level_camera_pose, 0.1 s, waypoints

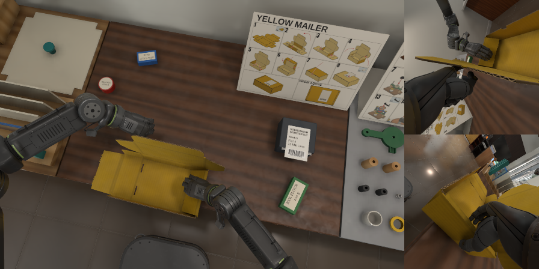R -16 1005 109, 5 97 25, -97 -1 23, 44, tips 13 11 104, 18 67 105, 3 68 106, -11 69 102, -23 70 92. L -165 871 276, 33 89 33, -79 8 60, 0, tips 36 -67 75, 22 -120 81, 4 -30 60, -8 -28 54, -17 -29 51. Base. Camera 1830, 0 96 29, 100 0 0
R496751277505597525403499523044t500500500i500500500m500500500r500500500l500500500 L459718319533589533421508560000t500500500i500500500m500500500r500500500l500500500 B500500500

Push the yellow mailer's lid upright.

R496753277506597525403500524043i501500501m500501500r500501500l500501500 Lr500500501l501501501
